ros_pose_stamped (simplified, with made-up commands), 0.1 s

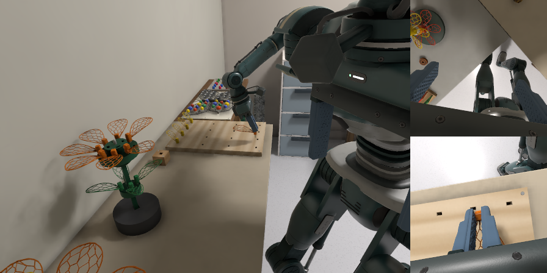R 88 -431 59, -34 19 -92, 48 88 0, 10. L 311 236 345, 0 0 -100, -1 -100 0, 110. Base. Camera 512 404 518, -23 -86 -46, -95 30 -9
right_pose: {position: {x: 0.0880, y: -0.4314, z: 0.0587}, orientation: {x: -0.243, y: -0.949, z: -0.050, w: 0.192}}
right_gripper: {position: 0.0095}
left_pose: {position: {x: 0.3109, y: 0.2365, z: 0.3451}, orientation: {x: 1.000, y: -0.004, z: 0.001, w: 0.002}}
left_gripper: {position: 0.1100}
base: {forward: 0.0000, left: 0.0000, turn_left: 0.000}

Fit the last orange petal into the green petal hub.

right_pose: {position: {x: 0.1329, y: -0.4090, z: 0.0763}, orientation: {x: -0.126, y: -0.972, z: -0.027, w: 0.197}}
right_gripper: {position: 0.0076}
left_pose: {position: {x: 0.3119, y: 0.2361, z: 0.3448}, orientation: {x: 1.000, y: -0.004, z: 0.001, w: 0.002}}
base: {forward: -0.0002, left: -0.0001, turn_left: 0.000}
